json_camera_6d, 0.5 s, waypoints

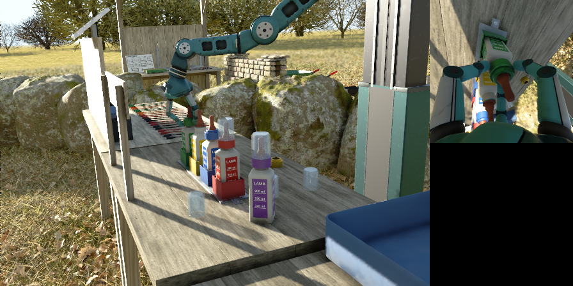R -88 -82 1421, 32 90 29, 94 -35 6, 48, tips 0 -33 152, 29 17 152, -26 15 152. Base. Camera 1250, -5 -96 -26
{"arm": {"position": [-0.088, -0.082, 1.421], "rotation": [-0.156, -0.252, 0.955, 0.935, -0.348, 0.061], "gripper": 0.048, "thumb": [0.000, -0.033, 0.152], "index": [0.029, 0.017, 0.152], "middle": [-0.026, 0.015, 0.152]}, "base": [0.000, 0.000, 0.000]}

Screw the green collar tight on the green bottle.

{"arm": {"position": [-0.086, -0.083, 1.421], "rotation": [-0.938, -0.047, 0.343, 0.316, -0.521, 0.793], "gripper": 0.056, "thumb": [0.000, -0.036, 0.152], "index": [0.032, 0.018, 0.152], "middle": [-0.031, 0.018, 0.152]}, "base": [-0.001, 0.000, 0.000]}
